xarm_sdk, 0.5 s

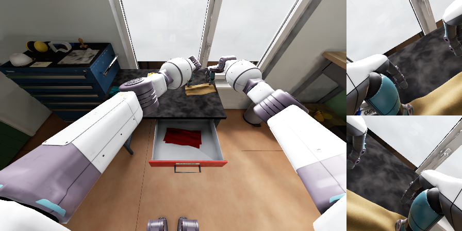R 1033 -303 827, 3 0 -100, 99 16 3, 40, tips 22 28 153, 30 88 155, 5 88 154. L 1004 -119 832, 3 1 -100, -99 -15 -3, 41, tips 22 -28 153, 30 -89 154, 6 -88 154. Base. Head 0 52. Camera 199 0 1418, 62 0 -79, 0 -100 0
right.set_servo_cartesian([1033.3, -302.7, 826.8, 178.1, 0.1, 99.2])
right.set_gripper_position(285)
right.move_thumb(21.6, 27.9, 153.2)
right.move_index(29.8, 88.2, 154.9)
right.move_middle(5.5, 88.3, 154.4)
left.set_servo_cartesian([1004.1, -119.0, 831.6, -178.3, 0.1, -81.3])
left.set_gripper_position(290)
left.move_thumb(21.6, -27.5, 152.8)
left.move_index(29.6, -88.6, 154.4)
left.move_middle(5.7, -88.4, 154.1)
base.move(0.0, 0.0, 0.0)
head.move(0.0, 52.0)

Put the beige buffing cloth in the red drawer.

right.set_servo_cartesian([1034.6, -302.2, 826.1, 178.0, 0.3, 99.2])
right.set_gripper_position(283)
right.move_thumb(21.7, 27.8, 153.2)
right.move_index(29.8, 88.4, 155.3)
left.set_servo_cartesian([1005.1, -118.7, 830.6, -178.3, 0.1, -81.3])
left.set_gripper_position(289)
left.move_thumb(21.7, -28.2, 152.6)
left.move_index(29.6, -88.7, 154.1)
left.move_middle(5.6, -88.4, 154.0)
base.move(0.1, 0.1, 0.0)
